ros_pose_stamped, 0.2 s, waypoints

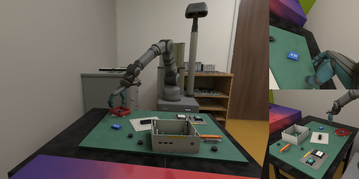R 471 -303 760, 1 0 -100, 65 -76 1, 42, tips 13 12 104, 20 66 105, 6 67 105. Base. Camera 1182 -65 1010, -96 -19 -21, -20 98 0
pose: {position: {x: 0.4706, y: -0.3027, z: 0.7599}, orientation: {x: 0.937, y: 0.348, z: 0.004, w: 0.004}}
gripper: {position: 0.0420}
thumb: {thumb_x: 0.0126, thumb_y: 0.0118, thumb_z: 0.1042}
index: {index_x: 0.0197, index_y: 0.0661, index_z: 0.1053}
middle: {middle_x: 0.0057, middle_y: 0.0668, middle_z: 0.1050}
base: {forward: 0.0000, left: 0.0000, turn_left: 0.000}

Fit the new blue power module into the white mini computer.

pose: {position: {x: 0.5121, y: -0.2937, z: 0.7546}, orientation: {x: 0.889, y: 0.458, z: 0.005, w: -0.001}}
gripper: {position: 0.0422}
thumb: {thumb_x: 0.0127, thumb_y: 0.0110, thumb_z: 0.1042}
index: {index_x: 0.0196, index_y: 0.0660, index_z: 0.1053}
middle: {middle_x: 0.0058, middle_y: 0.0666, middle_z: 0.1050}
base: {forward: 0.0000, left: -0.0001, turn_left: 0.000}
